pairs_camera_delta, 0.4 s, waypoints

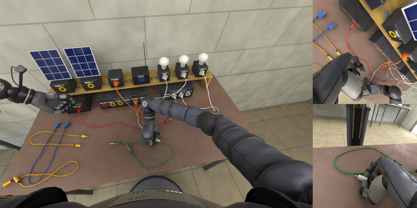R 2 204 673, 38 69 62, -42 72 -55, 0, tips 17 35 106, 18 57 108, 7 44 67, -10 40 59, -21 39 53. L -368 -14 546, 95 3 30, 28 -42 -86, 7, tips 18 -32 106, 18 -63 108, 6 -44 74, -10 -40 66, -22 -39 59. Base. Head 0 53. Camera 656, 0 -61 -80

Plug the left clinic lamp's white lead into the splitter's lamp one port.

R: position x=+1 y=-22 z=-26 rotation rx=+0.5 ry=+3.7 rz=+3.9 thumb thumb_x=+3 thumb_y=+21 thumb_z=-13 index index_x=+5 index_y=-20 index_z=-15 middle middle_x=+0 middle_y=+0 middle_z=-3 ring ring_x=+0 ring_y=+0 ring_z=-1 little little_x=+0 little_y=+1 little_z=-2 | L: position x=+0 y=+0 z=+0 grip=+1 thumb thumb_x=+0 thumb_y=+0 thumb_z=+0 index index_x=+0 index_y=+0 index_z=+0 middle middle_x=+0 middle_y=+1 middle_z=+0 ring ring_x=+0 ring_y=+0 ring_z=+0 little little_x=+0 little_y=+0 little_z=+0
